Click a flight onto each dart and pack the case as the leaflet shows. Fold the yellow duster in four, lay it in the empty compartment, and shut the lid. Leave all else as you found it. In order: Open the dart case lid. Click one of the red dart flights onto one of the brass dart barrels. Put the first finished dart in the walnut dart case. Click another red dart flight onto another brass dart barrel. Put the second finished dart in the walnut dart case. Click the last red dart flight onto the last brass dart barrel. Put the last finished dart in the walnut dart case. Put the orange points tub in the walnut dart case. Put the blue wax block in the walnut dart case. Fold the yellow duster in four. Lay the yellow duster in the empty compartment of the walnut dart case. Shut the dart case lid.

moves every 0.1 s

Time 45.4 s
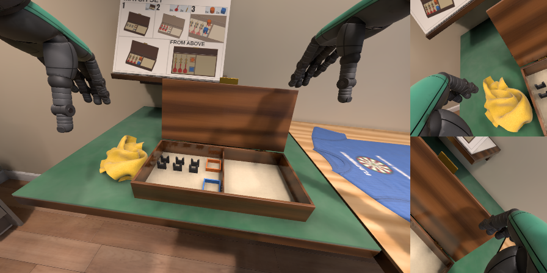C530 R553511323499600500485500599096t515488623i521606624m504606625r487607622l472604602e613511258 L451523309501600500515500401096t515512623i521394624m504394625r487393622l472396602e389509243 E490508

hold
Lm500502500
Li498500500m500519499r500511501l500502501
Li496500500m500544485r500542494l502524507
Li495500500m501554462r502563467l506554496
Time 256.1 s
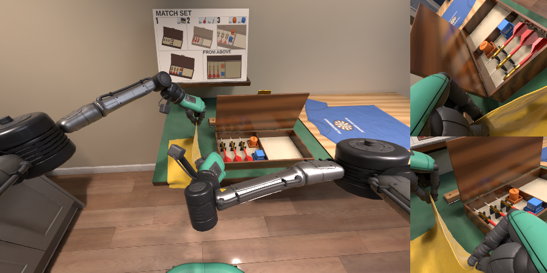C544 R492599322459573554575494566000t505547623i518544623m506545563r490543556l478542551e575561293 L488598373507598518400508494000t513462625i517450625m506455563r490457556l478458551e418549295 E500539

R469514496501500490500e457508507 L467515497500500489500
R471514497501500489500e458511503 L469514497500500489500
R473517496500500488500e456501505 L470517497500500488500
R475520496500500487500e453484508 L471519497501500488500
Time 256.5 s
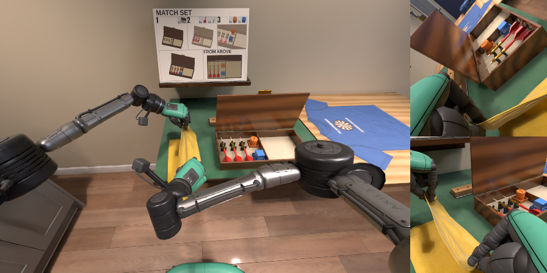C544 R480606320472579554573481566000t505547623i518544623m506545563r490543556l478542551e556563295 L475605372523595519403525494000t509460624i518454624m506455563r490457556l478458551e409557288 E500539

R477520498501500487500e453478506 L472519497501500488500
R479521498501500488500e457487499 L474521497500500488500
R483520498500500490500 L479521497500500489500
R486519498500500492500 L484520498501500491500
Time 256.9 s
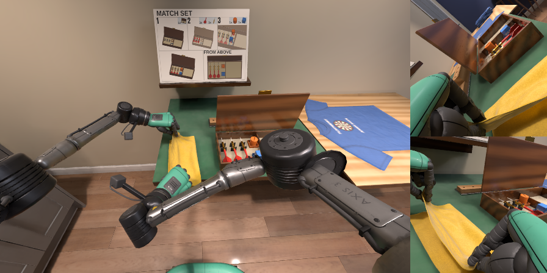C544 R472615320486582556569467565000t505547623i518544623m506545563r490543556l478542551e539558295 L465613371539590520409541495000t509460624i518454624m506455563r490457556l478458551e408564284 E500539

R490518499500500494500e485516490 L488519499500501494500
R493514499500500496500e492518490 L492516500500500496500
R497508500500500498500e498512494 L497510500
R499502500 L499503500500500500500
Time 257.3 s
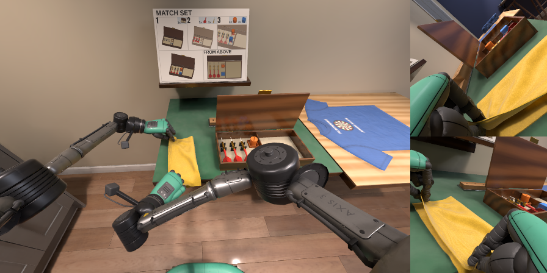C544 R469621319492583556567463565000t505548623i518544623m506546562r490543556l478542551e534564291 L461620370545587520412547495000t509460624i518455624m506455563r490457556l478458551e411568284 E500539

hold
hold
hold
Ri503484492 Li504519490
R501499499t511508498i501495497m500499503r500499502l500499501 Lt508485495i502510495m500501503r500501502l500501501
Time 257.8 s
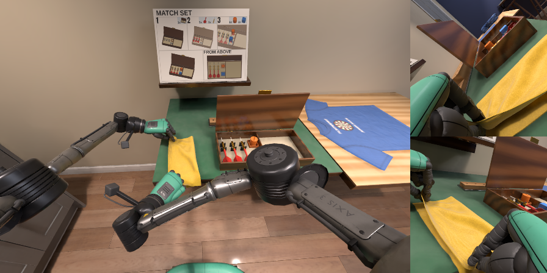C544 R468621319492583556566463565000t505548623i518544623m506546563r490543556l478542551e534565291 L461620371545587520412547495000t508460624i518455624m506455563r490457556l478458551e411567284 E500539

R501498499t510484503i498518503r500499504l501498506 L499498499t507499499i499494500m500502507r500501504l501501503
R500498499t510469502i497534502m500498510r500497507l501498505e498494502 Lt507510500i498483501m500501507r500504507l501502507
R500498499t510464502i496538503m500499506r500498507l500499503e497493503 Lt508512501i498481502m500500506r500502507l500501505
R500498498t507474499i498527499r500499505l500500502e497492503 L500499500t507511500i497482501m500500503r500501505
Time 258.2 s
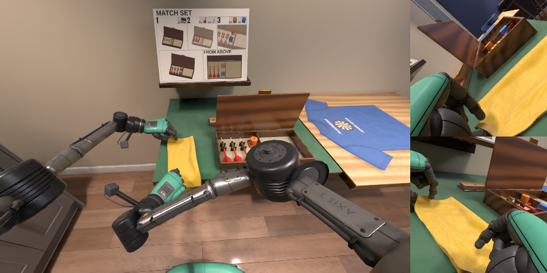C544 R469620319492582556567463565028t515518625i515577626m506544570r490540564l478539556e533563292 L461619370545587520412547495007t515469624i516438625m507456571r490460564l478460557e410567284 E500539

R501494495t501491499i499508499m500500504r500500502e493482505 Lt501504500i499494501m500500502r500499503l500500502
R502488492500499499500t500499500i500499500r500500502l501500502e489471507 L500497500m500500502r500500502
R505482488502497498500i500497501e488461508 L499497499i500502500m500500502
R508479487504494496500t499502500l500500502e489457507 L498496498i500502500l500500501
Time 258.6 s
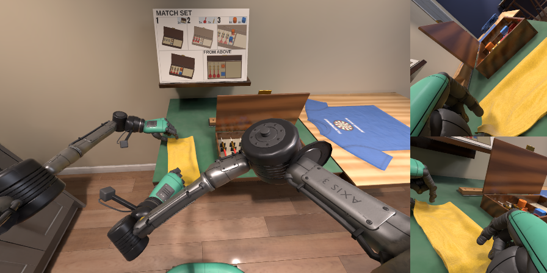C544 R470614315491581558564460566033t516513624i515580625m506543574r490540566l479539558e530552295 L460619370545587520412547495011t515471624i515435625m507457573r490460566l478460558e410567284 E500539

R514483492509488493500e495464506 L496492498
R518490498513482490500l500500501e503475505 L493488497
R520495503515479488500e508482505 L491484496
R521495505516479488500e508484504 L489481495499499500500l501501501
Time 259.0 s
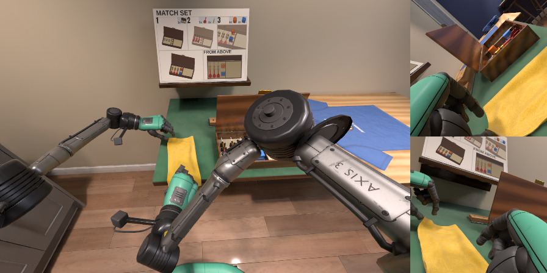C544 R476610315486572568542442570032t515515624i515579626m506543574r490540566l478539559e530539297 L458614369545587520412547495010t515471624i515435626m507457574r490460566l478460559e406566282 E500539

R521496504516479489500e507486503 L485482492498496502500
R520496504515479489500e505486502 L481482491496493503500
R516498503513482490500e509492503 L481486491496492503500
R513499502511485492500e535513508 L483489492496492502500
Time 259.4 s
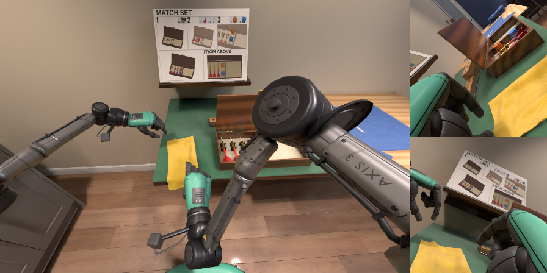C544 R484608317473558577507422562032t515515624i515579626m506543574r490540566l478539559e533534299 L450606366540590520411543484010t515471624i515435626m507457574r490460566l479461560e396562276 E500539

R512499502510486493500e554525509 L484490493496492502500
R514503501511484493500e566531504 L483489492495491503500
R513507498513483492500e567533497 L480487490495490504500
R507518491512485493500e549537491 L477485490495489504500
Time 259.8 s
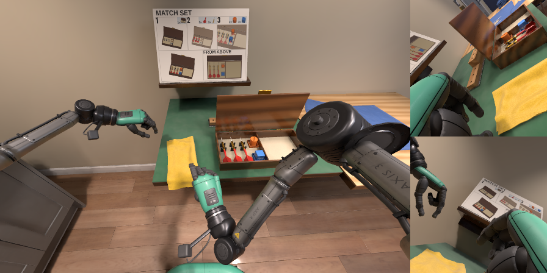C544 R489610317463549579484413547032t515515624i515579626m506543574r490540566l478539559e558546300 L441602362532593519413537468010t515471624i515435626m507457574r490460566l479461560e387557268 E500539

R499529486508489495500e526541487 L477486489494489504500
R491536487504494498500e511544484 L477486490494489504500
R488537493e504544482 L478487491494489504500
R489530502e503533485 L482488492495491503500
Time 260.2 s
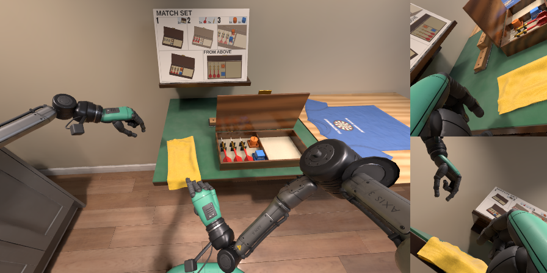C544 R485625313458547578478411541032t515515624i515579626m506543574r490540566l478539559e565564294 L431596358524596516418529451010t515471624i515435626m507457574r490460566l479461560e380551261 E500539

R493519510e504520489 L487491494497494503500
R496508509500500500500e504508494 L493495497498497502500
L497498499
R500500500
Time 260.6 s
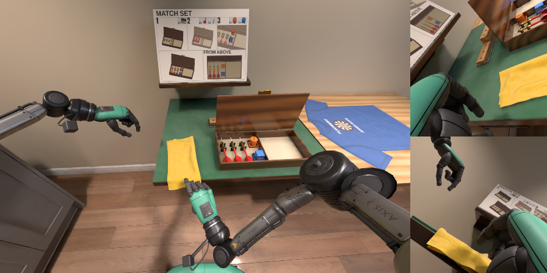C544 R484628315458546578478411541032t515515624i515579626m506543574r490540566l478539559e566569291 L428594356522597514419526447010t515471624i515435626m507457574r490460566l479461560e378548259 E500539

hold
Rt500499500i500501500
R498500501
R497500503e503503498
R497500504e505505496
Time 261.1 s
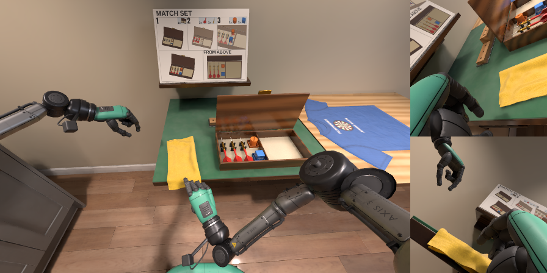C544 R483628316458547578478411541033t515514624i515580626m506543574r490540566l478539559e567570290 L428594356522597514419526447010t515471624i515435626m507457574r490460566l479461560e378548259 E500539

R497500504e505505496
R497500504e504504497
R497500504e504505497
R497500504e504504497
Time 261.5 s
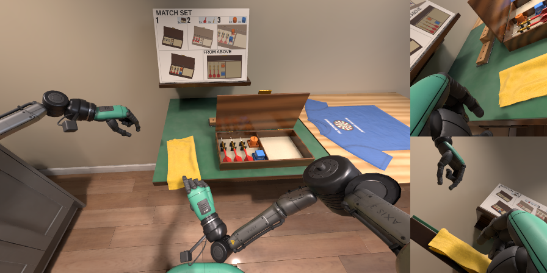C544 R482628318459547578478412541033t515514624i515580626m506543574r490540566l478539559e568572289 L428594356522597514419526448010t515471624i515435626m507457574r490460566l479461560e378548259 E500539

R497500504e504504496
R498499504e504503496
R499499505e504503497
R499499505e504503497
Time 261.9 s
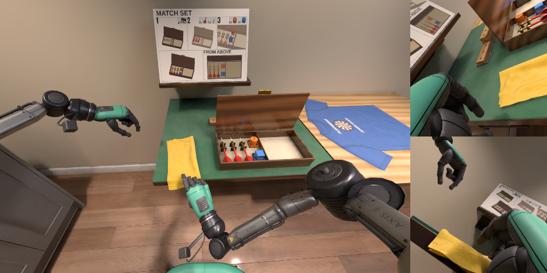C544 R481628320459547578478412541033t515514624i515580626m506544574r490540566l478539559e570573287 L428594356522597514419526448010t515471624i515435626m507457574r490460566l479461560e378548259 E500539

R499499505e505504496
R499498505e504503496
R499499504e504503497
R499499505e504503497
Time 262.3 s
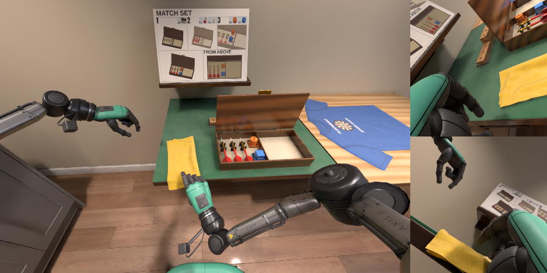C544 R480628322459547578478412541033t515514624i515580626m506544574r490540566l478539559e572575286 L428594356522597514419526448010t515471624i515435626m507457574r490460566l479461560e378548259 E500539

R499499505e504503497
R499498505e502501498
R499499505
R499499505
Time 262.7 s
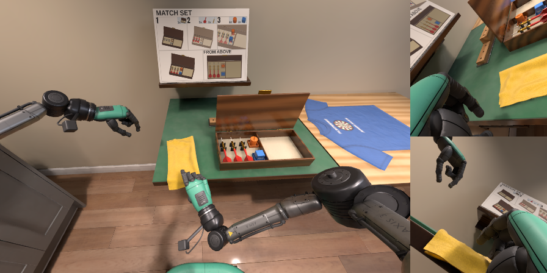C544 R480628324458547578478412541034t515513624i515580626m506544574r490540566l478539559e573576285 L428594356522597514419526448010t515471624i515435626m507457574r490460566l479461560e378548259 E500539

R500500499
R500500499
hold
hold
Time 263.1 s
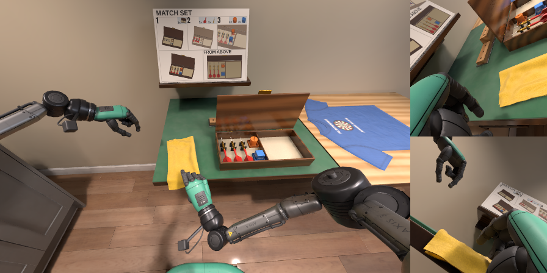C544 R480628324459547578478412541034t515513624i515580626m506544574r490540566l478539559e573576285 L428594356522597514419526447010t515471624i515435626m507457574r490460566l479461560e378548258 E500539

R500499500
L500499500
Rt500503501i500498500
R500498500t500506500i500495500
R500497499i500495500
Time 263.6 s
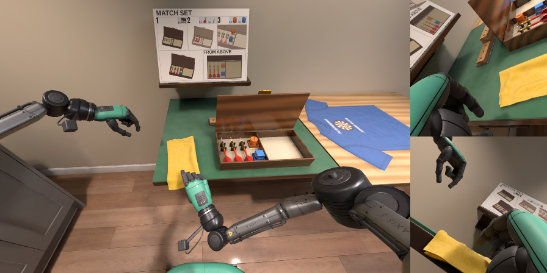C544 R480627324459547578478412541031t515514625i515577626m506543574r490540566l478539559e573576285 L428594356522597514419526448010t515471624i515435626m507457574r490460566l479461560e378548259 E500539

R500497499501499500500i500495500
R501497499t500505500i500494500
R501497499500500500500t499500500i500494500
R501497499t499500500i500494500
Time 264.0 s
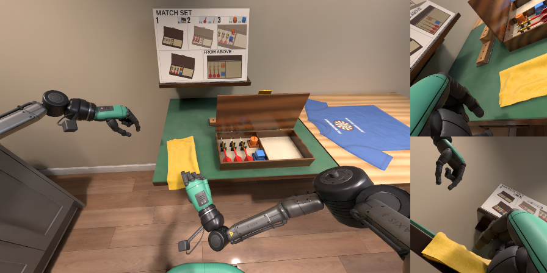C544 R480626323458547578478412541029t516514625i515571626m506543574r490540566l478539559e574575285 L428594356522597514419526448010t515471624i515435626m507457574r490460566l479461560e378548258 E500539

R501496498i500494500
R501497498i500494500
R501498498i500494500
R501498498i500494500
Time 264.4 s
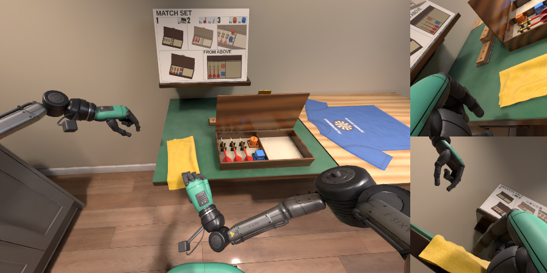C544 R481625323458547578478412541024t515515625i515563626m506543574r490540566l478539559e574575285 L428594356522597514419526448010t515471624i515435626m507457574r490460566l479461560e378548259 E500539

R501497498i500494500
Ri500493500
R501498499i501493500
R501497499i501493500
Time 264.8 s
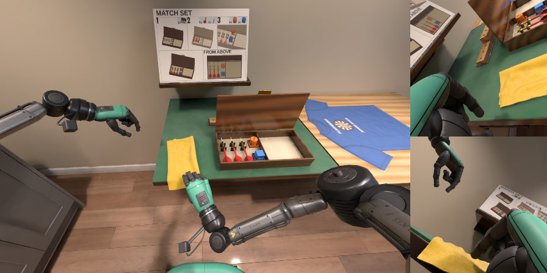C544 R481624322458547578478412541020t515515625i516555626m506543574r490540566l478539559e575574285 L428594356522597514419526448010t515471624i515435626m507457574r490460566l479461560e378548259 E500539

R501497498i501493499
R501497498i501493499
R500498500t500504500i500498500
R500498501t501510499i501495498m500500499r500500499
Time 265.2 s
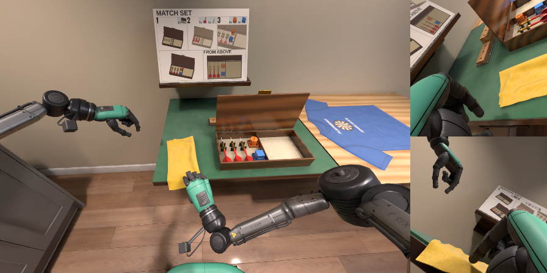C544 R481623322458547578478412541015t515517625i517549625m506544574r490540566l478539559e576574285 L428594356522597514419526448010t515471624i515435626m507457574r490460566l479461560e378548259 E500539

R500498501t500506500i499502501m501500500r500501500
Rt500508500i500499500m500500501
Rt500506500m500500501
Rt500507500
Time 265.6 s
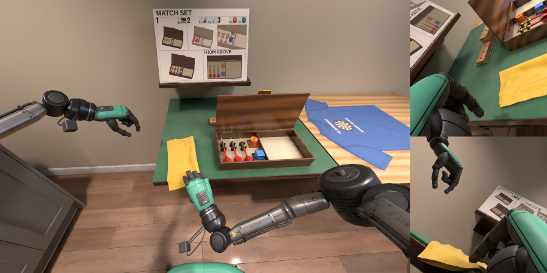C544 R481623322458547578478412541006t515525624i517548625m506543575r490541566l478539559e576574285 L428594356522597514419526448010t515471624i515435626m507457574r490460566l479461560e378548259 E500539

Rt500507500
Rt500508500
Rt499508500i500499500
Rt499509499
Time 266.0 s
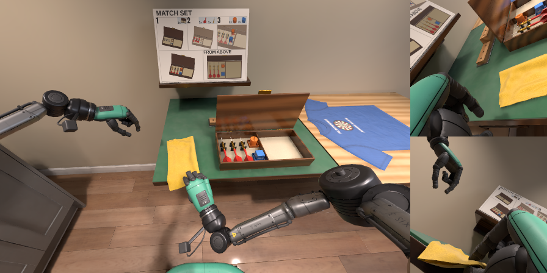C544 R481623322458547578478412541001t515529626i517547624m506543575r490541566l479539559e576574285 L428594356522597514419526448010t515471624i515435626m507457574r490460566l479461560e378548259 E500539

Rt499511499
Rt499511499
Rt499512499
Rt499514498
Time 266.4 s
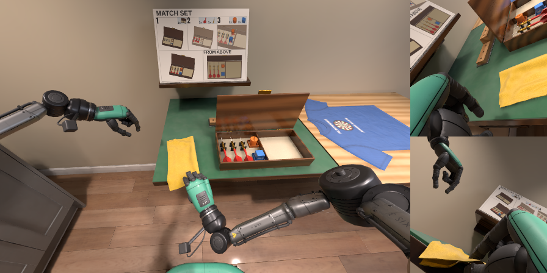C544 R481623321458547578478412542000t515532627i517548625m506543575r490541566l479539559e576574285 L428594356522597514419526448010t515471624i515435626m507457574r490460566l479461560e378548259 E500539

R500499503t499515498
Rt500515496m500500499
Rt501522493i502489496m500500497r500500498l500500498
Rt502532489i504480491r500500497l501500497
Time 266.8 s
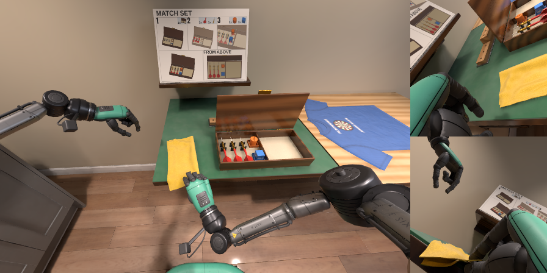C544 R481623321458547578478412542000t516534627i517548625m506544573r490541565l478539558e576574285 L428594356522597514419526448010t515471624i515435626m507457574r490460566l479461560e378548259 E500539

Rt502534488i504478490m500500497r500500497
Rm500500497r500500497l501501497
Rm500500497r500500497
Rm500500497r500500497l500500498
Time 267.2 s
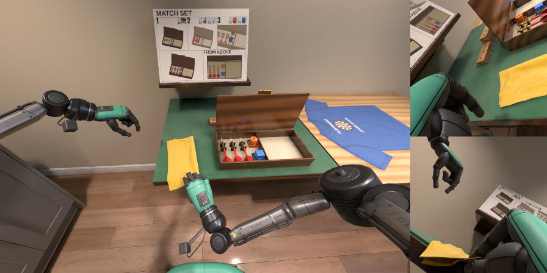C544 R481623321458547578478412542000t516534627i517548625m506544569r490541562l479540555e576574285 L428594356522597514419526448010t515471624i515435626m507457574r490460566l479461560e378548259 E500539

R500498502t502535488i504478489m500500497r500500497l500500498
R500497501m500500497l500500498
R500498500m500500497r500501497l500501498
Rm500500497l500501498
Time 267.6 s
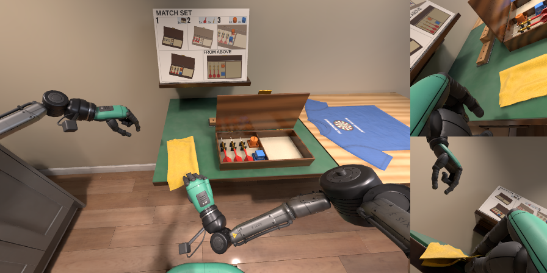C544 R481622321458547578478412541000t515536627i517550625m506544565r490541558l479541552e576574285 L428594356522597514419526448010t515471624i515435626m507457574r490460566l479461560e378548259 E500539

hold
Rm500501498r499501499l500501499
Rr499501499
Rm500501499
Rr500501499
R500495502497500498500
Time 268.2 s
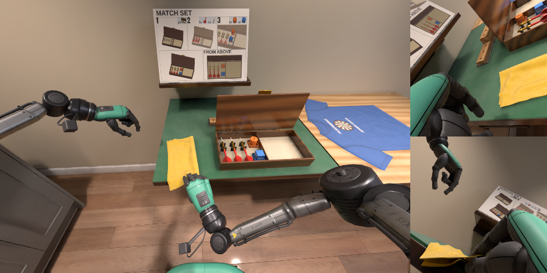C544 R481622321458547578478412541000t515536627i517550625m506545563r490542556l478542551e576574285 L428594356522597514419526448010t515471624i515435626m507457574r490460566l479461560e378548259 E500539

R499489504492500495500
R499484507488500493500e511478509
R499481509485500492500t501526492i503483493
R497479514484500492500t501521494i502487495
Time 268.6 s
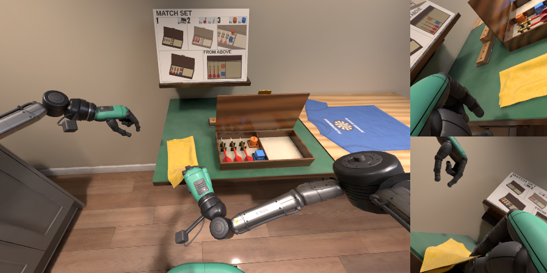C544 R481616325465565567469424557000t515536627i517550625m506545563r490543556l478542551e581566288 L428594356522597514419526448010t515471624i515435626m507457574r490460566l479461560e378548259 E500539

R495477520485499492500
R494476526486499492500t501523493i503486494e502468512
R493476530488500493500t501525492i503483493e497467513
R492478533488500493500t501527491i502480491e493469512
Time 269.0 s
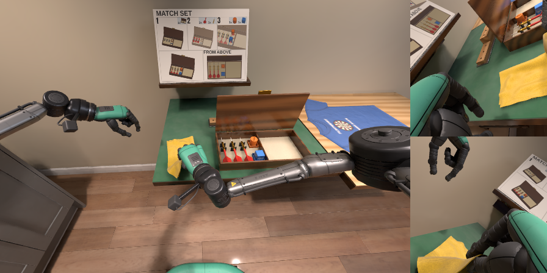C544 R478607336472580553462440570000t514539626i520551626m506545563r490543556l478542551e582553293 L428594356522597514419526448010t515471624i515435626m507457574r490460566l479461560e378548259 E500539

R493482535488500493500t502527491i498478490e490470511
R493487536487500493500t505529489i503476488e486471511
R492493537486500492500t506530489i504474488e481472511
R493500538485500492500e476476510
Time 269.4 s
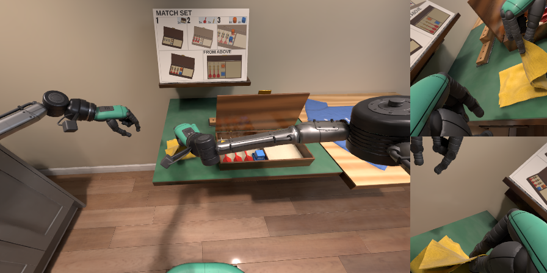C544 R476603349480590538457457579000t511540626i517552626m506545563r490543556l478542551e576541297 L428594356522597514419526448010t515471624i515435626m507457574r490460566l479461560e378548259 E500539

R493505537485501492500e471479509
R494510535486501492500e466483508
R494512534486500492500
R495514531487500493500
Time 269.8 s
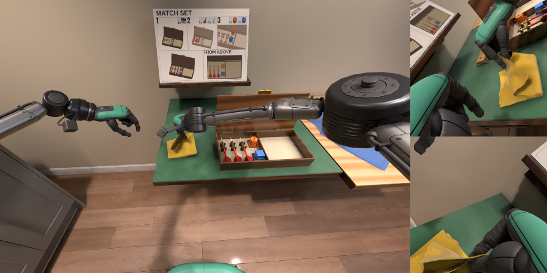C544 R473608366492599515453483586000t511541626i517552626m506545563r490543556l478542551e562533301 L428594356522597514419526447010t515471624i515435626m507457574r490460566l479461560e378548259 E500539

R495515528488501493500
R496517524489501493500
R496517520490501494500
R497516516491500495500e465529494
